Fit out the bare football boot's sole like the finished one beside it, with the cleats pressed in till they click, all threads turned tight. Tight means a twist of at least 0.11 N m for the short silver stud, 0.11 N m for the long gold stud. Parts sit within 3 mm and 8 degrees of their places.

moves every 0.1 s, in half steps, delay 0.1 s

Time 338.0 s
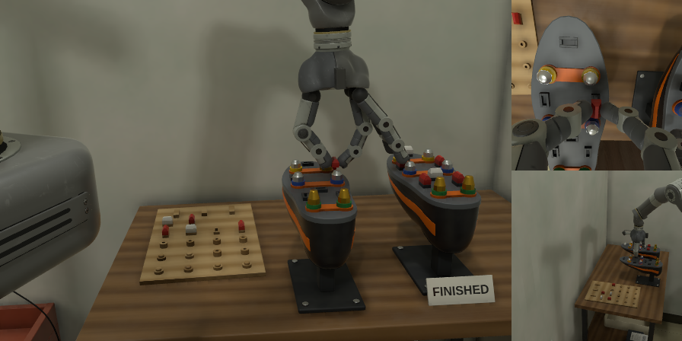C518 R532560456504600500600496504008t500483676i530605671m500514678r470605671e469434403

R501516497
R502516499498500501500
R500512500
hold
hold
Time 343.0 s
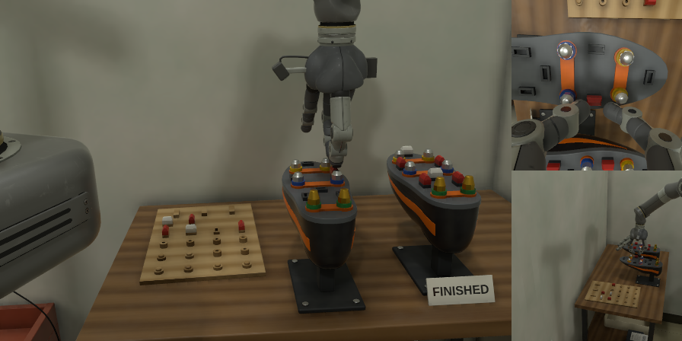C518 R532557456500600504496496600016t500479676i530624657m500519678r470624657e483430390

R500482500
R498466501500498500500
R483460510500486500500
R461464525500470500500
R433480543499450498500
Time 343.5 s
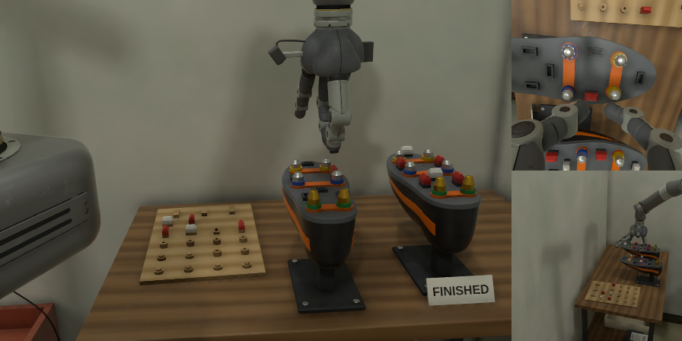C518 R528549459499600504485496599017t500478676i530625657m500519678r470624657e480427388

R410494556499430498500
R405518559498418501500
R412542555498416501500
R427572546500416500500
R439594538500418500500
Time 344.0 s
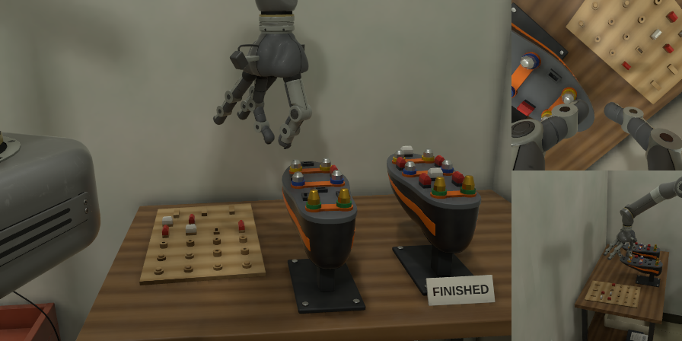C518 R504557473498600502421497561017t500478676i530625657m500519678r470624657e478432396

R446602534500420500500
R450602533501424502500
R454592529501432502500
R463578524502444499500
R477558513502466499500
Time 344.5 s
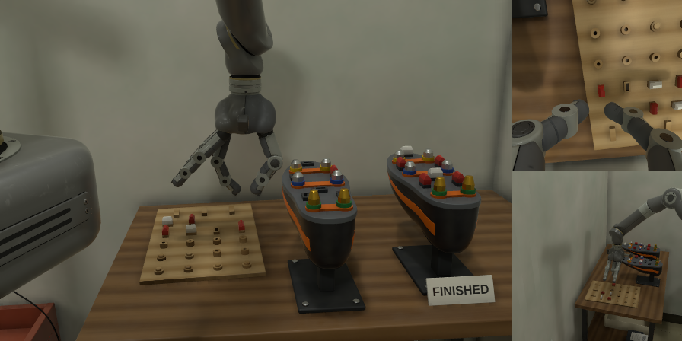C518 R491583482497600499400497498017t500478676i530625657m500519678r470624657e482450408

R491538505
R500518500503498501500
hold
hold
hold
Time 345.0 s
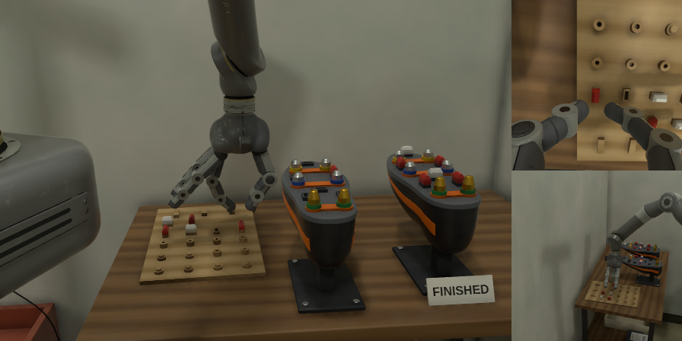C518 R490589482497600500400497492017t500478676i530625657m500519678r470624657e483453410

hold
R500514500
R500528500
R500536500500502500500
R500536500
R499530498
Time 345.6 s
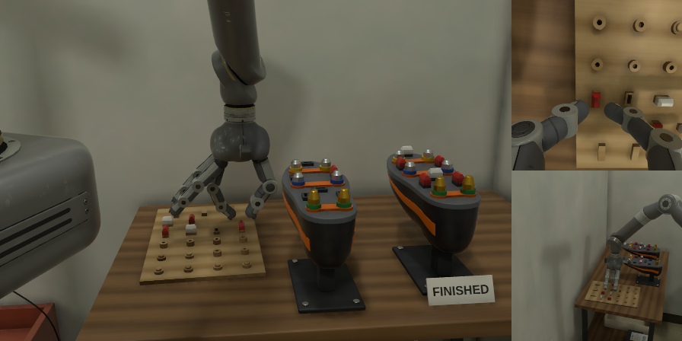C518 R490595482497600500400496493017t500478676i530625657m500519678r470624657e484458412

R500520500
R500510500
hold
hold
Rt500504500m500496500
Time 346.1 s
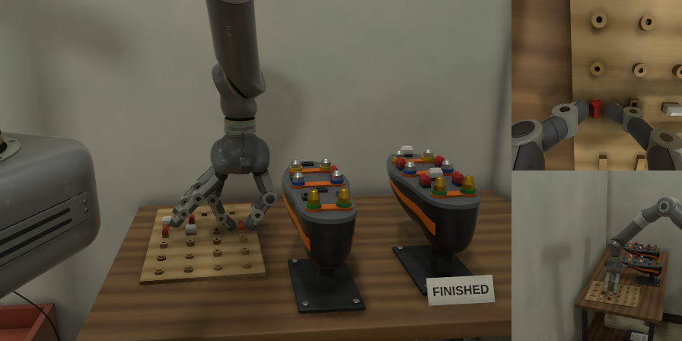C518 R490599482497600500400497493017t500478676i530625657m500519678r470624657e484460413

Rt500505500m500495500
Rm500495500
Rt500505500m500495500
Rt500501500m500499500
Rt500503499i500498502m500495498r500498502
Rt500503498i500493506m500494497r500493506
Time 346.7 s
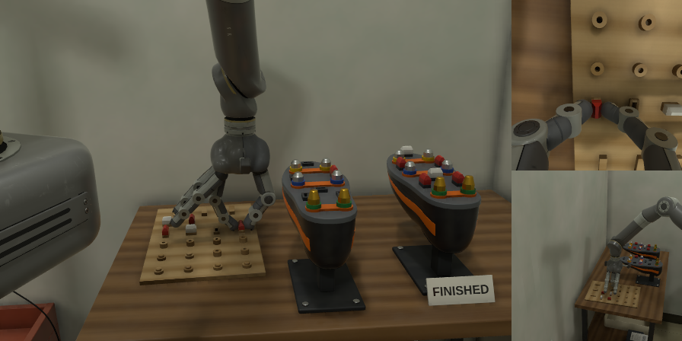C518 R490599482497600500400497493009t500483676i530625657m500515678r470624657e484459413

Rt500505498m500493497
Ri500493506r500492506
Ri500493506r500492506
Rr500492506
R500496500i500498502r500492505
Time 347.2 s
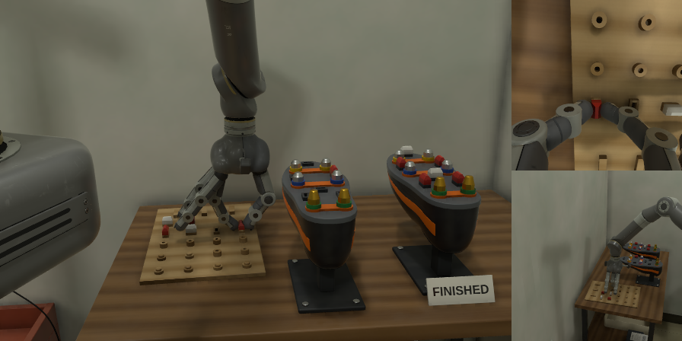C518 R490599482497600500400497493008t500483676i530614666m500514678r470611668e484459413

R500480500
R502462499
R507442492r500498501
R515424482
R527406471498502501500
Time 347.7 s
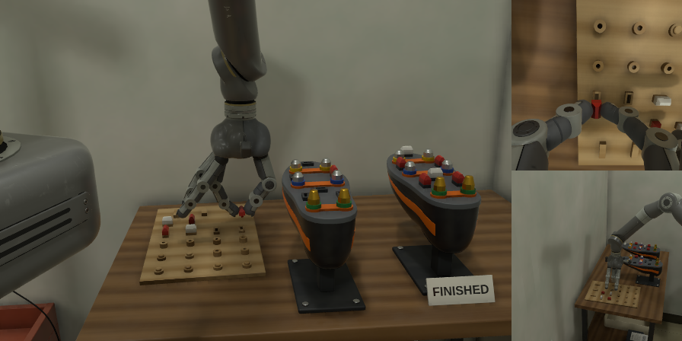C518 R492586481497600500400497493008t500483676i530612667m500514678r470606670e484450408

R537394460
R540388454498502501500
R541390451498504501500
R549402444
R556424438498502501500
